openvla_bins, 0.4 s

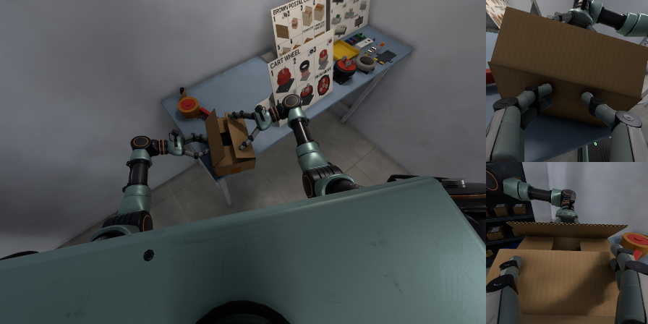R -26 -128 696, -91 35 20, -27 -90 35, 126, tips 0 -78 144, 12 74 147, -12 75 146. L -165 -71 732, 92 -7 38, 30 77 -57, 44, tips 0 31 145, 12 -31 146, -12 -30 146. Base. Camera 716, 0 -43 -90

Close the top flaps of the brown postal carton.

122 137 143 128 128 127 241 128 130 129 128 128 128 128 128 128 128 128 128 128 128 128 92 128 128 129 128 128 128 128 128 128 128 128 128
